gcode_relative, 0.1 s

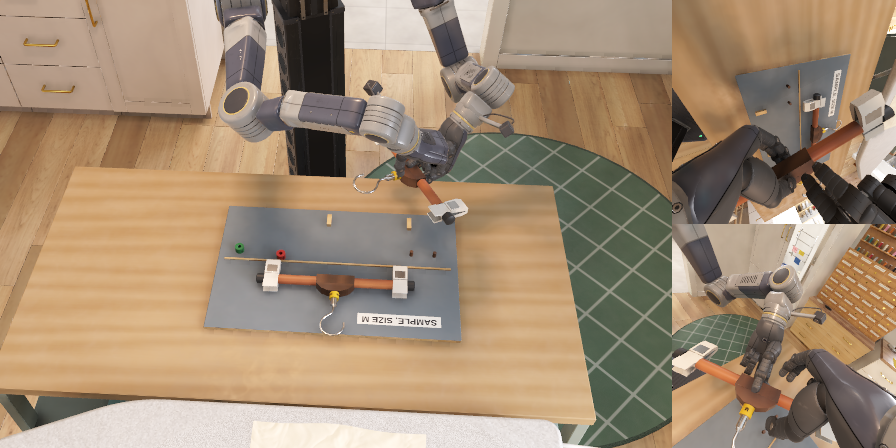R 532 -8 235, -19 -1 -98, -1 100 -1, 58, tips 15 10 124, 24 83 125, 7 83 125, -10 40 66, -21 39 60. L 495 0 188, 14 -99 -4, -12 -5 99, 16, tips 15 -31 124, 23 -62 125, 7 -62 125, -10 -43 55, -22 -42 50. Base. Camera 1444 -514 1266, -61 22 -76, 34 94 0

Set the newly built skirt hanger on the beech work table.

T1 G91 G1 X-2.5 Y0.1 Z-7.0 A-0.3 B-1.0 C0.2 S58.2
T2 G91 G1 X0.0 Y0.0 Z0.0 A0.0 B0.0 C0.0 S1.1
